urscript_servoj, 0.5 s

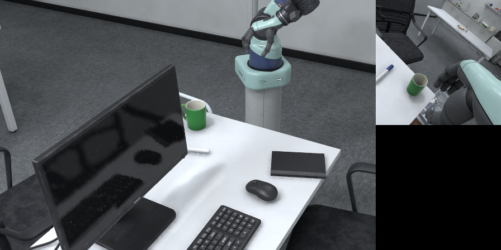R joints -57 37 -86 98 -15 69 94, 433 -185 1056, 4 -27 -96, -38 -90 24, 41, tips 15 19 124, 21 75 126, 4 76 125, -12 76 122, -27 77 109. Camera 1983 -707 1809, -83 14 -54, 21 98 -6
servoj([-0.9908, 0.6455, -1.4957, 1.7071, -0.2550, 1.2038, 1.6477])
rq_move(145)
set_thumb([0.015, 0.019, 0.124])
set_index([0.021, 0.075, 0.126])
set_middle([0.004, 0.076, 0.125])
set_ring([-0.012, 0.076, 0.122])
set_little([-0.027, 0.077, 0.109])

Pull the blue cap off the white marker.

servoj([-0.8306, 0.6545, -1.4160, 1.9289, -0.4243, 0.5656, 1.5127])
rq_move(214)
set_thumb([0.016, 0.039, 0.121])
set_index([0.021, 0.060, 0.124])
set_middle([0.004, 0.064, 0.124])
set_ring([-0.012, 0.070, 0.122])
set_little([-0.027, 0.071, 0.109])
